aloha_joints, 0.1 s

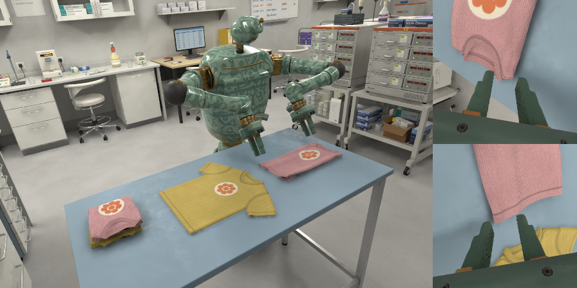R joints 113 46 -118 134 -161 86 162, 493 -181 57, 57 0 -82, 82 5 57, 31. L joints 100 36 -102 131 77 -104 45, 487 120 58, 56 0 -83, -83 -4 -56, 29. Torso joints 226. Base. Camera 1318 -837 606, -79 44 -43, 51 86 -7
[1.738, 0.637, -1.784, 2.282, 1.342, -1.813, 0.779, 0.27, 1.979, 0.808, -2.066, 2.335, -2.808, 1.493, 2.828, 0.28, 0.226, 0.000, 0.000, 0.000]

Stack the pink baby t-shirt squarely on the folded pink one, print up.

[1.748, 0.624, -1.765, 2.265, 1.386, -1.815, 0.829, 0.29, 2.002, 0.794, -2.053, 2.301, -2.729, 1.463, 2.746, 0.28, 0.226, 0.000, 0.000, 0.000]
